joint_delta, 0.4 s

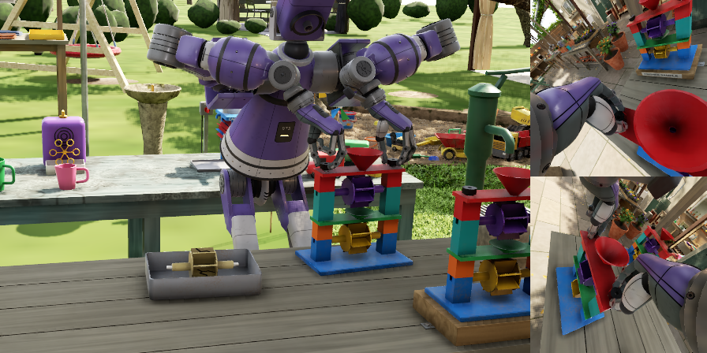R joints 145 46 -114 111 94 -43 17, 519 -76 253, 0 0 -100, 66 75 0, 20, tips 15 29 124, 23 65 125, 6 63 125, -10 40 64. L joints 145 25 -112 110 81 -97 131, 509 102 252, 0 0 -100, -63 -77 1, 22, tips 15 -30 125, 24 -66 126, 7 -68 126, -10 -40 66. Torso joints 383. Base. Camera 2097 -772 665, -91 32 -25, 32 95 4

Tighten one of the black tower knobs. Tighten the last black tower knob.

R531467483563299410911485t501511497i499493498m500495498r500500496 L510582499587402610310482t502481493i499510497m499509496r500500496 B500500500
